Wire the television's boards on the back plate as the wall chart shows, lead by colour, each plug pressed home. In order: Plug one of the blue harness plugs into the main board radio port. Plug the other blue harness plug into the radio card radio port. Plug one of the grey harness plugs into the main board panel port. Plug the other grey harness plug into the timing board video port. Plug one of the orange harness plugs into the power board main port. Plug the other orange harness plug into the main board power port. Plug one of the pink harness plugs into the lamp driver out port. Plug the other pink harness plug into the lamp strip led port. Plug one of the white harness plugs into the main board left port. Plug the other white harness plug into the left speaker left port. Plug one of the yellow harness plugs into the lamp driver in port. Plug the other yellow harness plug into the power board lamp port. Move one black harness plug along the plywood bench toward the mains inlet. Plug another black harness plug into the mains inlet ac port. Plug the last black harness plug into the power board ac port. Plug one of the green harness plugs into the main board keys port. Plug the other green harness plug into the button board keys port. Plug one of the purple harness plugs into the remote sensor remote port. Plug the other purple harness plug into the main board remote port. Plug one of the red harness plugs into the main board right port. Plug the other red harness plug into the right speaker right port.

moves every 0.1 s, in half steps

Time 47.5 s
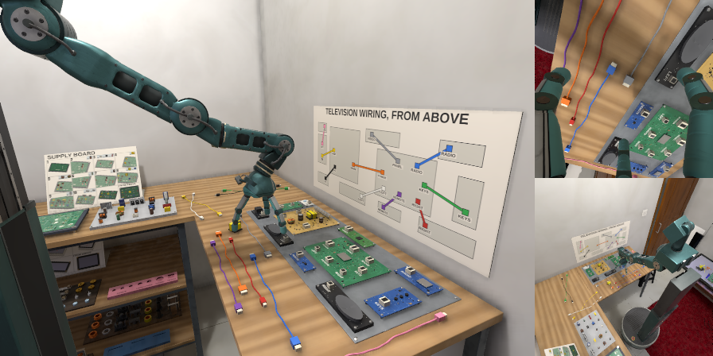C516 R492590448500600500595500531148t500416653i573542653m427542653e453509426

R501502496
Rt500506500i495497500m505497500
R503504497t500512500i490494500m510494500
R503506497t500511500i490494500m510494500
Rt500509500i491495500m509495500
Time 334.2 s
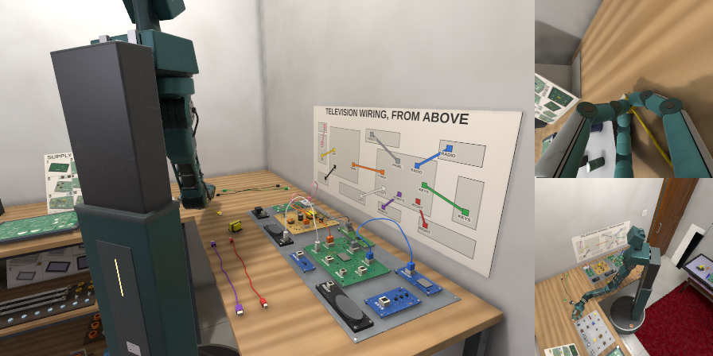C516 R384617595438554556540584464005t500501647i514508652m487507652e428583488

Rt500516488m535480470
Ri466481472
Rt500514489
Ri466481472
Rt500514490i466481472m535481470
hold
R499498496i465481471m535481470
Rt500513490i465482471m535481469
Ri465482471m536481469
Ri465482471m536481469
Rt500513491i465482471m536482469
Ri465482471m536482469
Rt500492505
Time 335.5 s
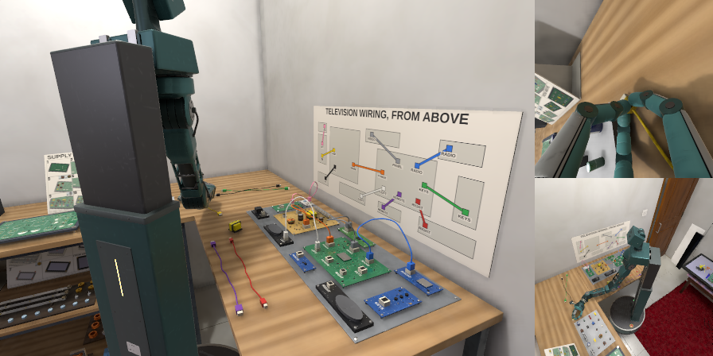C516 R385617596438554556540584464005t500501647i514508652m488507652e428583488

Rt500487506
Rt500484507
Rt500488505
Rt500503499m534480470
Rt500509496
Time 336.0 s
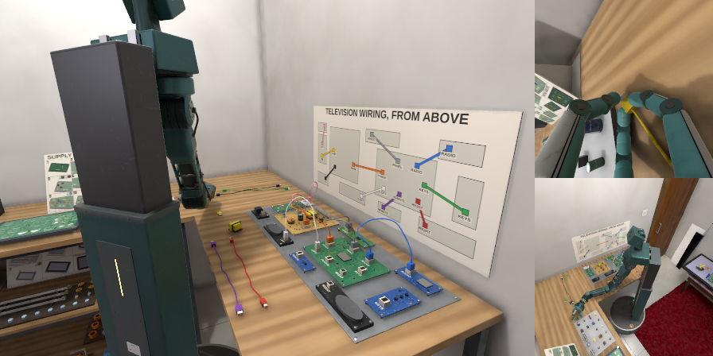C516 R385617596438554556540584464013t500486654i514508651m488507651e428583488

hold
hold
hold
hold
R498494495
R498482495e505462540
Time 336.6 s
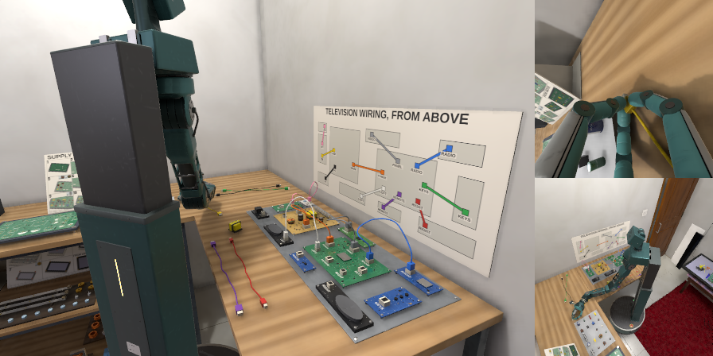C516 R385616596437554556540584464007t500495651i514508651m488507651e428583488

R498466495e505444540
R498450495e505434538
R498444493e506436536
R498446493e506436536
R498454495e505436540
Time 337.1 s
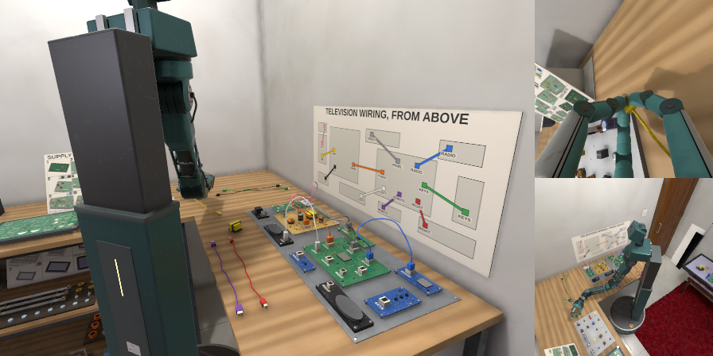C516 R385603596438554556540584464007t500495651i514508651m488507651e428573487

R498462495e506436543
R498472495e504436546
hold
hold
hold
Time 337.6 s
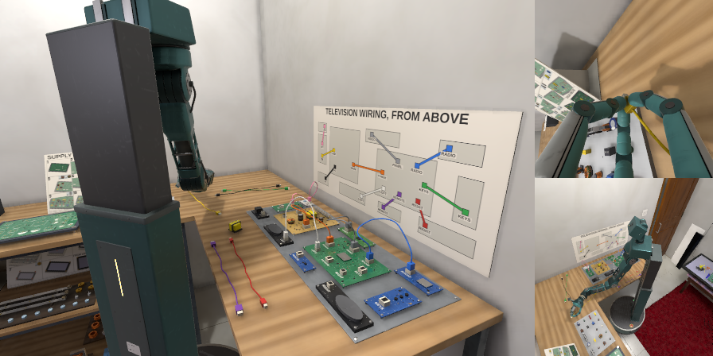C516 R385599596438554556540584464007t500495651i514508651m488507651e428565488

hold
hold
R501484492502500501500
R505468491503500503500
R510448489505498504500
R516430487509496505500
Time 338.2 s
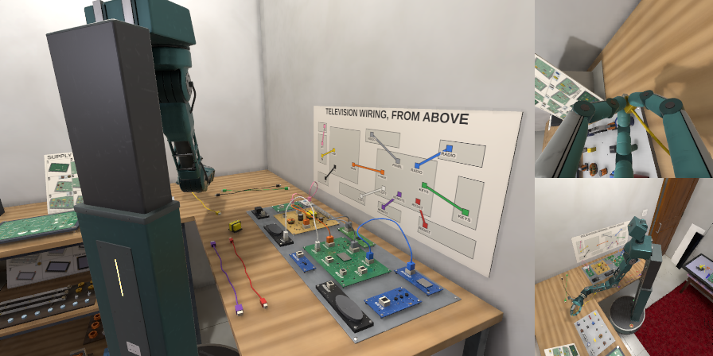C516 R386593595436552557539586466007t500495651i514508651m488507651e429566486

R521410482511496506500
R525396477510494508500
R529388474510492508500
R530386471508490507500
R533386469505488504500
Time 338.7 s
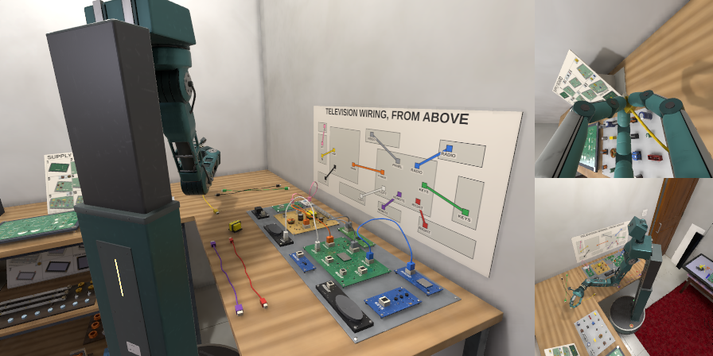C516 R393567590430543557535590475007t500495651i514508651m488507651e432568482

R535386468501488503500
R540388468497486501500
R541390468496484499500
R544398467494484493500
R547410466493488489500
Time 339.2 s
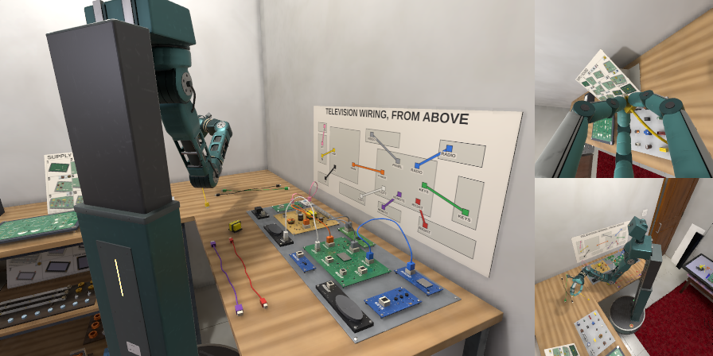C516 R404538582424544548538590478007t500495651i514508651m488507651e439563491

R543436469490492486500
R536462473489496483500
R532492478489502479500
R530516481489506477500
R534550483484510473500
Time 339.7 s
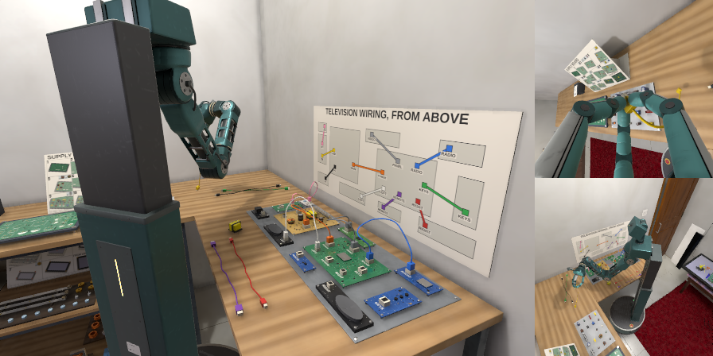C516 R415531576432560542552580471007t500495651i514508651m488507651e446558498

R537578481480512467500
R542598479476516466500
R542606477476516468500
R548608475475516470500
R553604472474516471500
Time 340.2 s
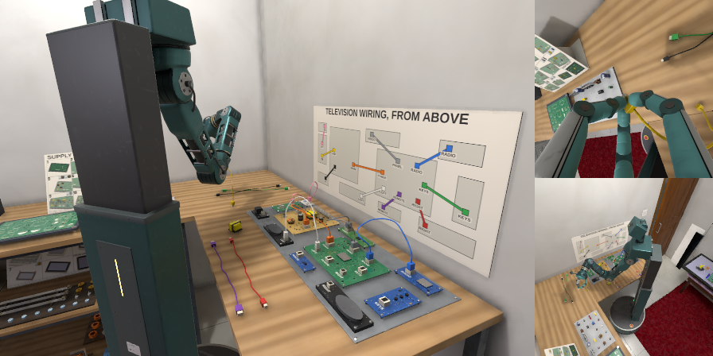C516 R427556571457583535566555449007t500495651i514508651m488507651e445562492

R562592470475518476500
R572580467473518480500
R586566463471522485500
R595556460469526491500
R602546459468530495500
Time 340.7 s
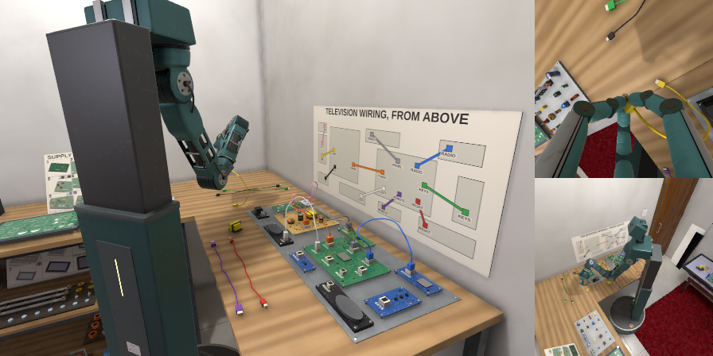C516 R448576563476595518561530427007t500495651i514508651m488507651e447564486

R607538458467530497500
R608536461468530495500
R609536463467528492500
R608540467463524484500
R608544473461518477500
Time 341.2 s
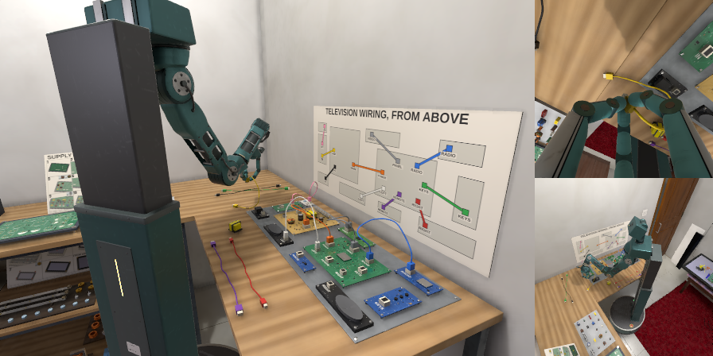C516 R477586553483598494541501409007t500495651i514508651m488507651e457560488

R606546477458510470500
R603544476455504466500
R595534479456496463500
R585522484461490462500
R565514490469488467500
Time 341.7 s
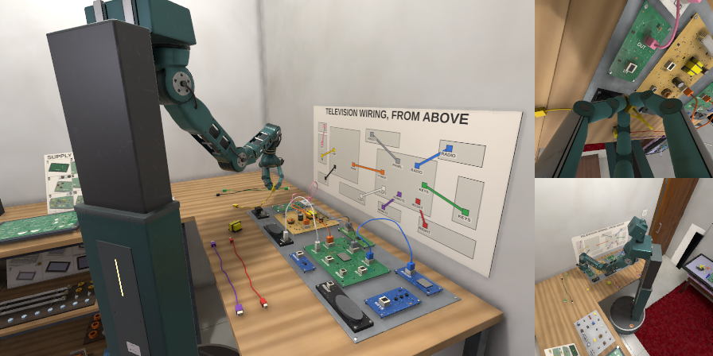C516 R504596547509590457533457416007t500495651i514508651m488507651e464550499

R545514493479490475500
R522514499
R509512505503496491500
R504510508
R505506508
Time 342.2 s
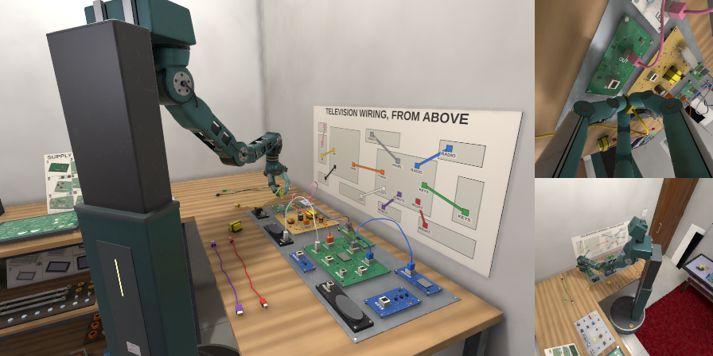C516 R510603545519582447532444424007t500495651i514508651m488507651e465547502

R505496508
hold
hold
hold
hold
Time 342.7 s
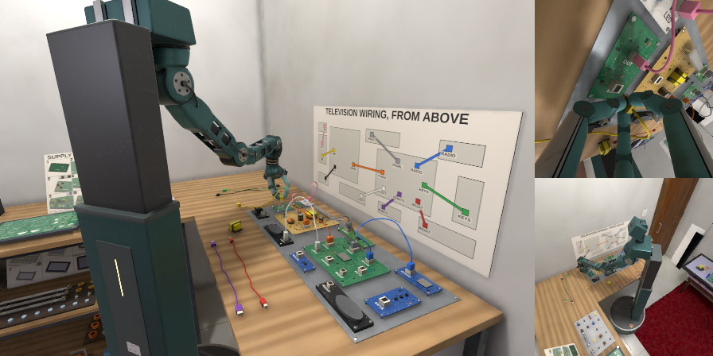C516 R510606544519582446533443424007t500495651i514508651m488507651e465547502

hold
R508474514
R507472515
hold
hold
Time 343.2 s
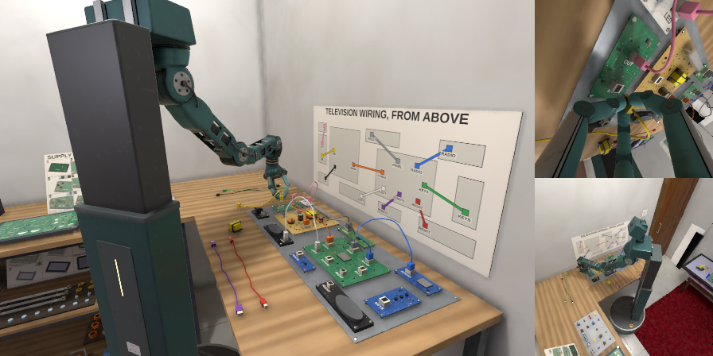C516 R510606544519582446533443424007t500495651i514508651m488507651e465547502

hold
hold
hold
hold
hold
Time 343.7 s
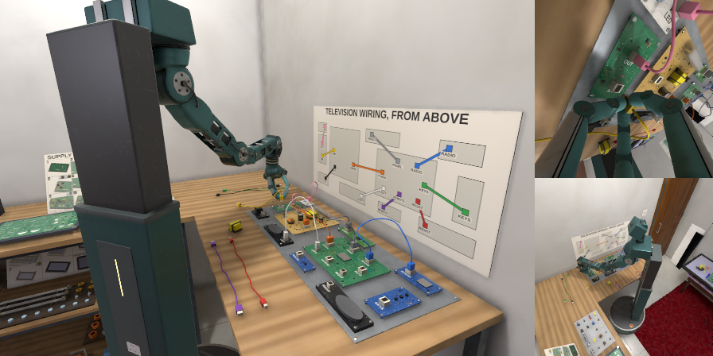C516 R510606544519582446533443424007t500495651i514508651m488507651e465547502

hold
hold
hold
hold
hold
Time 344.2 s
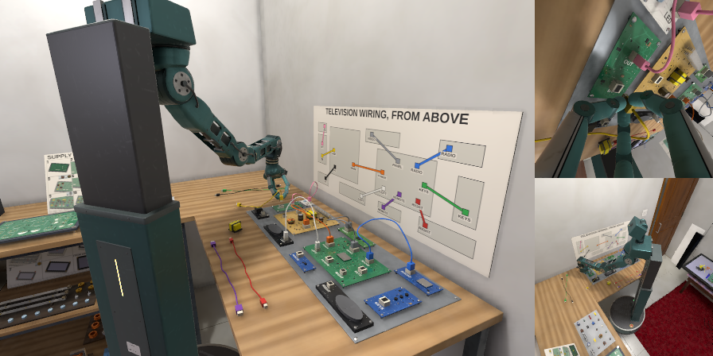C516 R510606544519582446533443424007t500495651i514508651m488507651e465547502

hold
hold
hold
hold
R509476512513500494500
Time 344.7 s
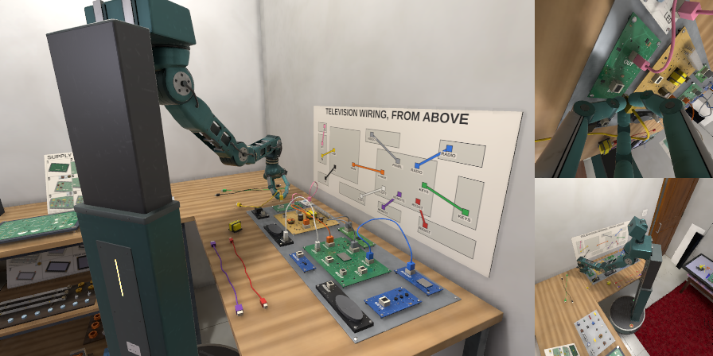C516 R510606544519582446533443424007t500495651i514508651m488507651e465547502

R509480510515500495500
R509484510
R509486512
R508486514511498493500
R508482514
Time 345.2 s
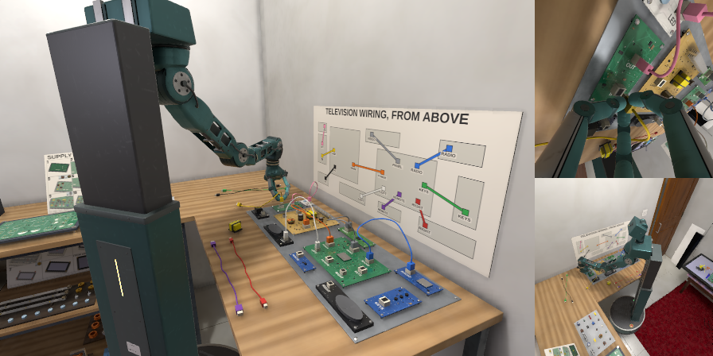C516 R510608544518584448533445423007t500495651i514508651m488507651e465548501

R509478512511500493500
hold
hold
hold
hold
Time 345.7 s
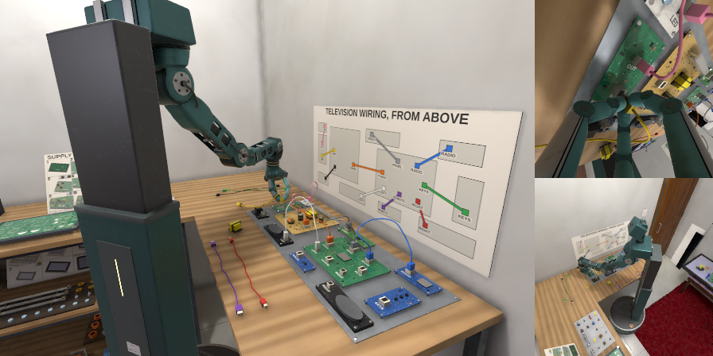C516 R510609544518584448533446423007t500495651i514508651m488507651e465548501

hold
hold
hold
hold
hold
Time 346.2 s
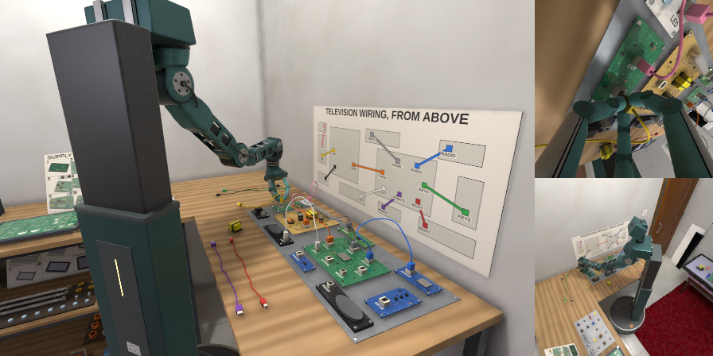C516 R510609544518584448533445423007t500495651i514508651m488507651e465548501

R508474514
hold
hold
hold
hold
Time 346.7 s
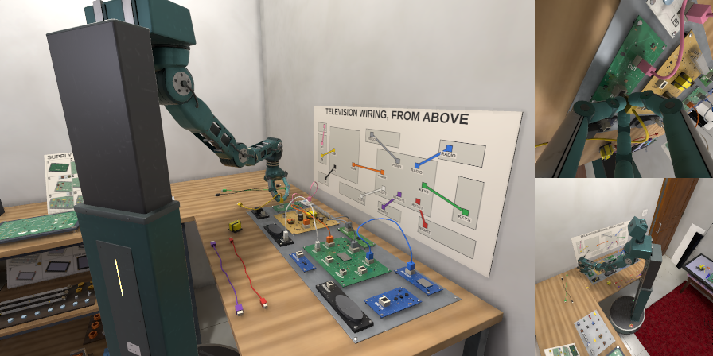C516 R510609544518584448533445423007t500495651i514508651m488507651e465548501

hold
hold
hold
hold
R509476512511502493500
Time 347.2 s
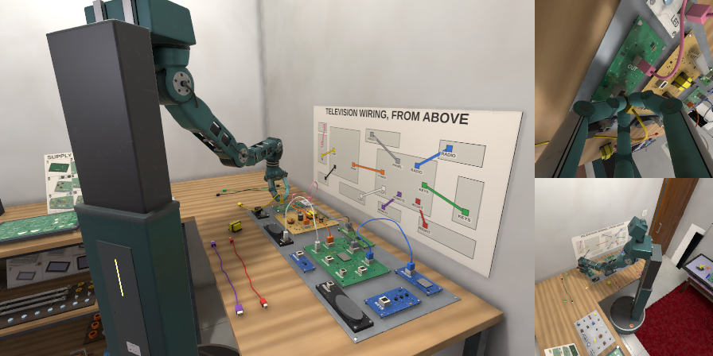C516 R510609544518584448533445423007t500495651i514508651m488507651e465548501

R509478512511504493500
R508478514
R510478514
R510478514
R510478514512500491500
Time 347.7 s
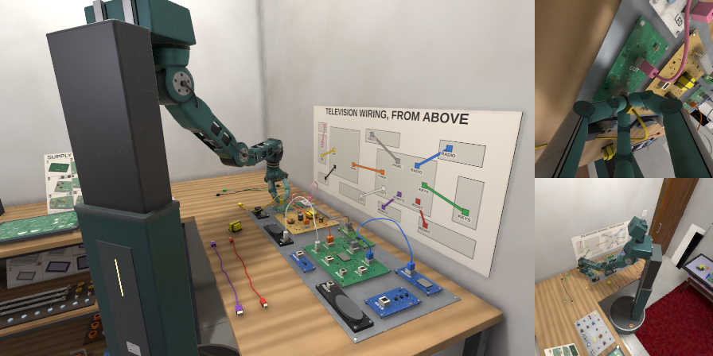C516 R510610544517584448532446423007t500495651i514508651m488507651e465548501

hold
hold
hold
hold
R510476512
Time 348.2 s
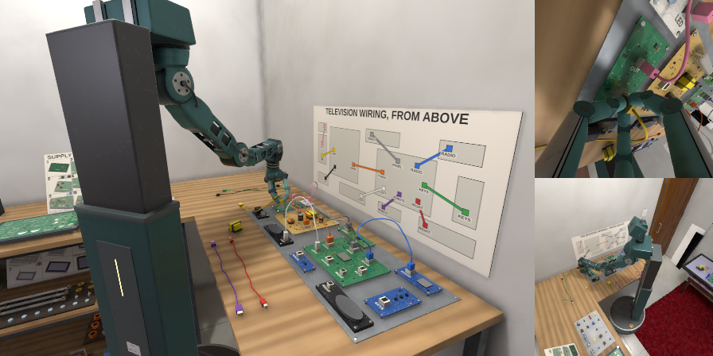C516 R510611544517584448532446422007t500495651i514508651m488507651e465548501

R511476510
R512478509513500494500
R512482509
R512486509513500494500
R512490507515500495500
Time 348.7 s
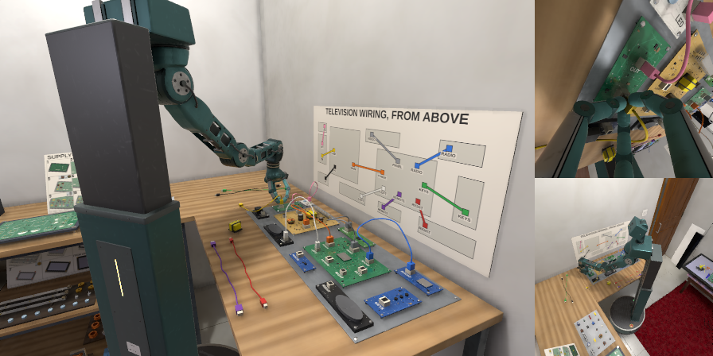C516 R510611544517585449532447422007t500495650i514508651m488507651e465548501

R511494506
R511494506513500494500
R511496506513500494500t500504499
R513496505512500496500t500506498
R513492505t500506498
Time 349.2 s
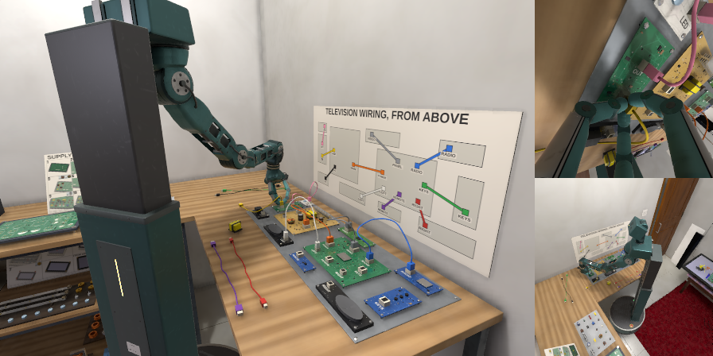C516 R510613544516586452533449420005t500497650i514508651m488507651e465549499

hold
Rt500505497
hold
hold
R511486506t500499500i479488487m521488486
R509482510t500500501i498499499m502499499
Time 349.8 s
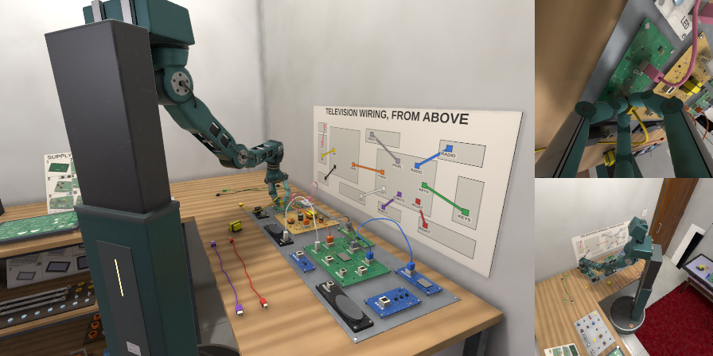C516 R510613544516586452533449420006t500497650i514508651m488507651e465549500

R509478512t500499500i501500500m499500500
R509474512t500498500m499500500
R509472512t500497500i501500500m499500500
R509468512t500497501i501501500m499501500
R506462513t500487501i507504500m493504500
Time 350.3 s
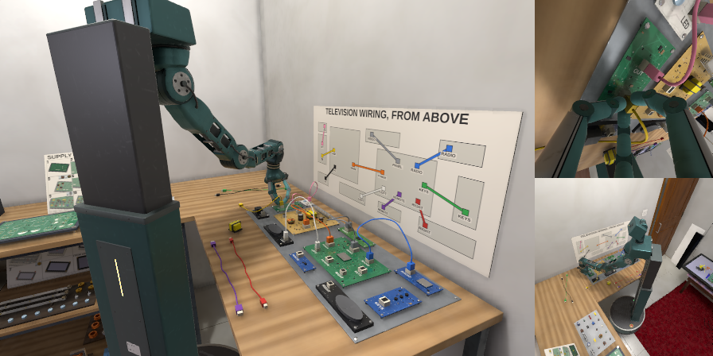C516 R510612545516586452533450420013t500494650i517510652m485509652e465549499

R505454517t500485502i509505500m491505500
R504442525t500487502i508504501m494503501
R502430530i502501501m499501501
R499416538t500497501i498499501m502499501
R496408539i496498500
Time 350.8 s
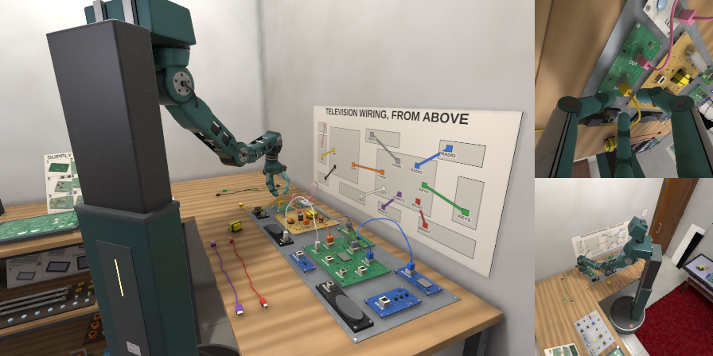C516 R508601549516586452533450420032t500479652i523514653m479512653e465547502

R496408539i496498500
R497416533t500499500i497498500
R494426523516498497500
R488436510524498504500
R476452496538498514500
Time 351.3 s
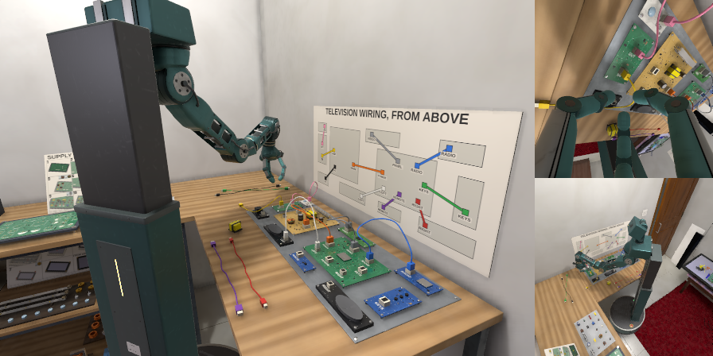C516 R504587553513590459536458417029t500478652i520511652m480511653e465545505

R463464484551496523500
R457472478561496526500
R454480475562496527500
R448490473562496529500
R446498474562494529500
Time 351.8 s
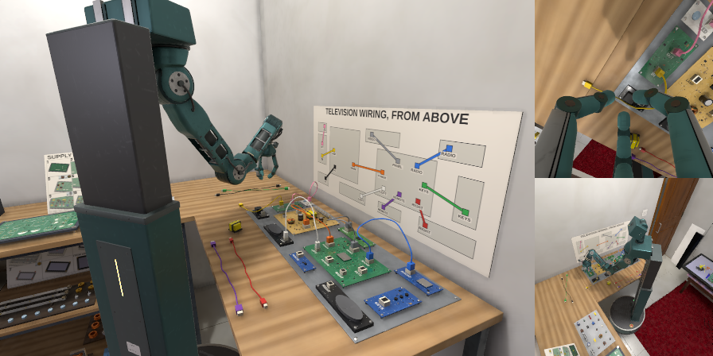C516 R492582549491599511544513411029t500477653i520511652m480511653e463559485

R446502474564496530500
R445510471563496532500
R443526470563498532500
R444546473561500531500
R451580476556502527500
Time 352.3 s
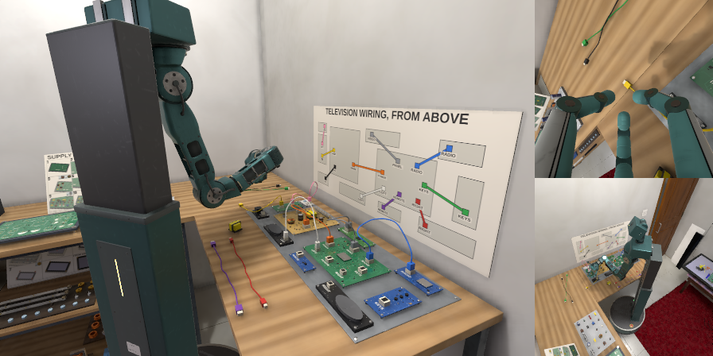C516 R478587545468574559535567435029t500477653i520511652m480511653e448571462

R461606479549504524500
R469606486537506520500
R476588496525506513500
R482560508
R485536518504500501500
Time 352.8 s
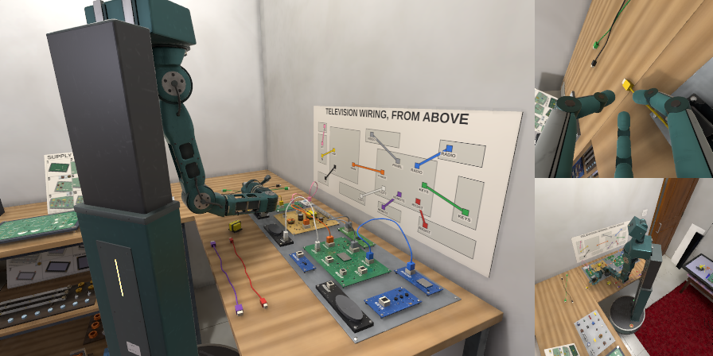C516 R471608545462553576524585453029t500477653i520511652m480511653e440573456

R490514516
hold
hold
hold
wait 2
R498500495
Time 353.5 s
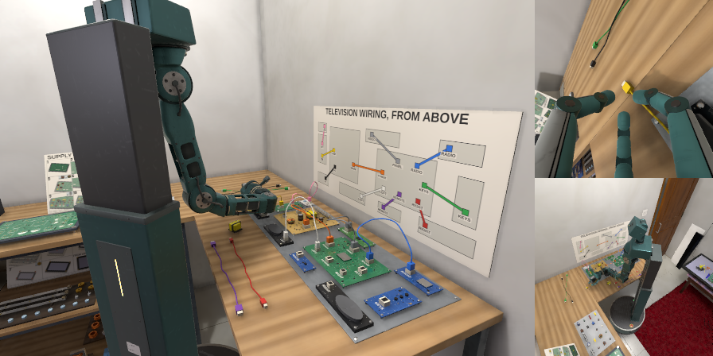C516 R470609547462553576524585453029t500477653i520511652m480511653e440573457

hold
hold
R499500496
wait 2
R493508508i499500500m501500500
R486516520
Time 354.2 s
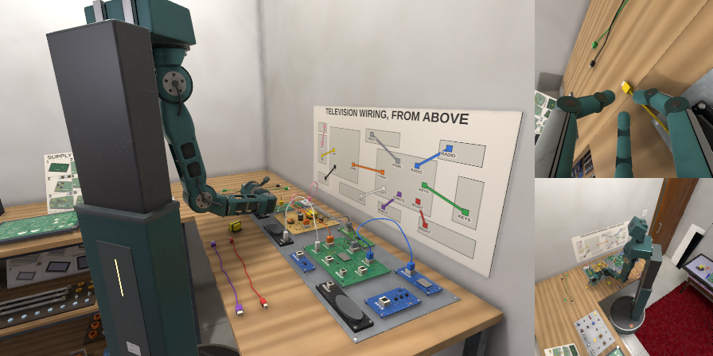C516 R469610548462553576524585453029t500477652i520511652m481511653e440573457

R482524532
R481526536
R481524534
R484518526
R487512517
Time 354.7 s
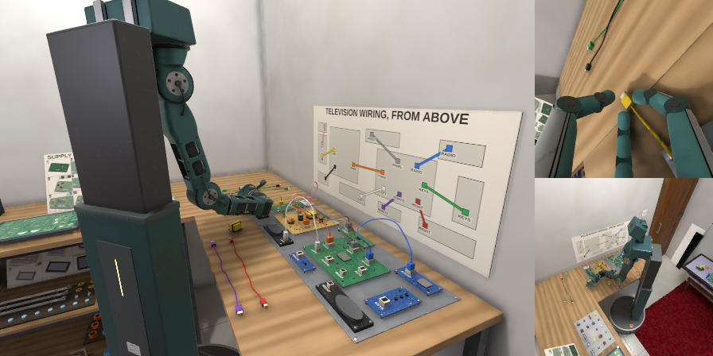C516 R466616556462553576524585453028t500477652i519511652m481511653e443572461

R490508509
R494504504
hold
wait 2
Rt500505500i496498500m504498500
hold
